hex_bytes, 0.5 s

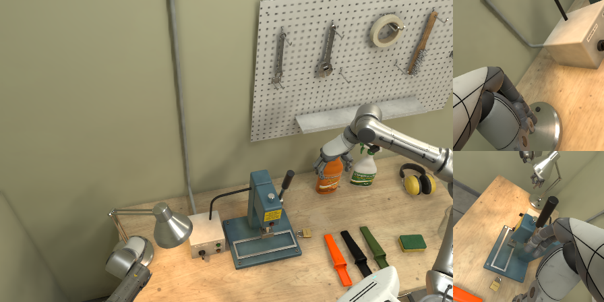R 373 1095 932, 20 98 0, -98 20 -8, 71, tips 12 8 134, 26 94 135, 7 95 135, -11 44 71. L -309 1420 791, -10 98 14, -22 11 -97, 0, tips 22 -48 87, 19 -50 134, 7 -47 80, -11 -43 71. Camera 1560, 1 73 68, 100 -1 0

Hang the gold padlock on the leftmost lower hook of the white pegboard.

70099DD247CB71917650E800800800800800800800800800800800800800801800800800800FFF800800800800800800800800800800800800
